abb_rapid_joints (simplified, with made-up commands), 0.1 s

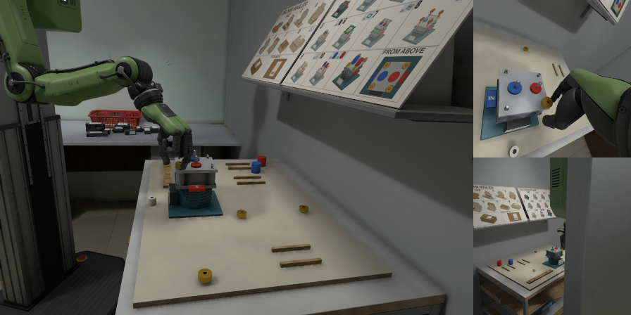R joints 16 9 90 -70 13, 578 -236 967, 0 -1 -100, 97 -22 0, 18, tips 15 25 124, 15 72 126, 6 43 74, -10 40 66. Torso joints 884. Base. Camera 841 -852 1193, -17 94 -30, 98 20 7
MoveAbsJ [16.1,8.7,89.8,-69.8,13.0], v10, fine, tool0;
g_MoveTo 18.2;
Set_thumb [15.2,24.6,124.4];
Set_index [15.3,72.2,125.9];
Set_middle [6.1,43.3,74.2];
Set_ring [-9.9,40.2,66.0];
Set_torso [884.0];
Set_base [0.0,0.0,0.0];

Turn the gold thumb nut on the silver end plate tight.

MoveAbsJ [16.7,8.4,88.8,-69.4,12.7], v100, fine, tool0;
g_MoveTo 16.5;
Set_thumb [15.4,25.0,124.4];
Set_index [14.8,68.6,125.2];
Set_middle [6.5,43.1,73.9];
Set_ring [-9.9,39.9,65.5];
